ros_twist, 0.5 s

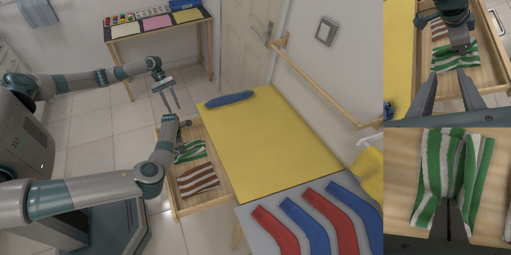R 628 65 667, 7 -1 -100, -1 -100 1, 2. L 654 221 843, 15 -67 -73, -98 1 -21, 39. Base. Camera 582 -583 1641, 12 63 -77, 95 -29 -9

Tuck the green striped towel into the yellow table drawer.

right_twist: {linear: {x: 0.000, y: 0.000, z: -0.002}, angular: {x: 0.01, y: 0.00, z: 0.00}}
right_gripper: {position: 0.017}
left_twist: {linear: {x: 0.000, y: 0.000, z: 0.000}, angular: {x: 0.00, y: 0.00, z: 0.00}}
left_gripper: {position: 0.039}
cmd_vel: {linear: {x: 0.000, y: 0.000}, angular: {z: 0.000}}
